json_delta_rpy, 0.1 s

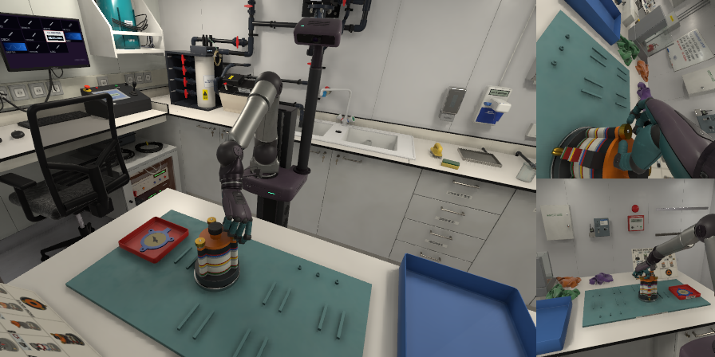R 613 170 165, 30 -16 -94, 47 88 0, 19, tips 17 23 106, 17 71 107, 6 43 74, -10 40 66, -21 39 60. Base. Camera 1087 473 661, -81 -35 -47, -43 90 6

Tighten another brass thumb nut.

{"arm": {"grip": 0.14, "thumb": {"thumb_x": 1.0, "thumb_y": 6.3, "thumb_z": 0.0}, "index": {"index_x": 1.0, "index_y": -6.9, "index_z": -0.1}}}
